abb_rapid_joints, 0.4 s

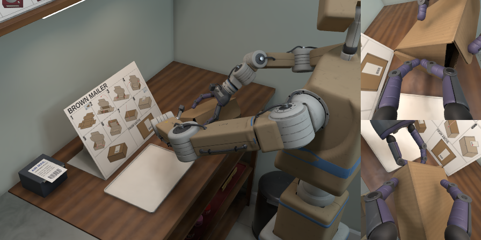R joints 56 17 -63 85 -48 -33 146, 508 1 137, 46 54 -71, 86 -47 20, 92, tips 0 -57 145, 0 51 147. L joints 64 23 -86 57 -28 19 134, 543 60 92, 29 -77 -57, -95 -28 -12, 0, tips 0 7 142, 0 -9 147. Torso joints 607. Base. Camera -279 1060 1058, 52 -62 -58, -77 -64 0
T_ROB_R: MoveAbsJ [56.0,16.7,-63.1,84.8,-48.0,-32.9,145.9], vmax, fine, tool0;
T_ROB_R: g_MoveTo 92.1;
T_ROB_R: Set_thumb [0.0,-57.2,145.3];
T_ROB_R: Set_index [0.0,51.5,146.6];
T_ROB_L: MoveAbsJ [63.5,22.6,-85.6,56.9,-27.9,19.0,134.1], vmax, fine, tool0;
T_ROB_L: g_MoveTo 0.0;
T_ROB_L: Set_thumb [0.0,7.0,142.4];
T_ROB_L: Set_index [0.0,-8.8,146.7];
Set_torso [607.2];
Set_base [0.0,0.0,0.0];

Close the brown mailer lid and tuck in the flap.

T_ROB_R: MoveAbsJ [60.0,12.5,-60.4,70.0,-54.1,-23.6,146.2], vmax, fine, tool0;
T_ROB_R: g_MoveTo 74.9;
T_ROB_R: Set_thumb [0.0,-46.0,146.5];
T_ROB_R: Set_index [0.0,50.9,146.5];
T_ROB_L: MoveAbsJ [63.3,22.6,-85.8,57.0,-28.0,18.8,134.0], vmax, fine, tool0;
T_ROB_L: g_MoveTo 3.9;
T_ROB_L: Set_thumb [0.0,13.0,144.5];
T_ROB_L: Set_index [0.0,-5.5,145.3];
Set_base [0.0,0.1,0.0];
